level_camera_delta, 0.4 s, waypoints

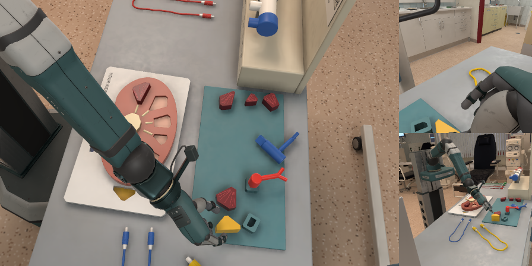R 79 716 142, 62 77 15, 24 -1 -97, 25, tips 15 19 124, 15 75 125, 6 43 74. Camera 1664, 5 90 44, 100 -5 0

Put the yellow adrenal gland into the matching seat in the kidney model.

R525550509501498499499t500500500i500500500m499500500
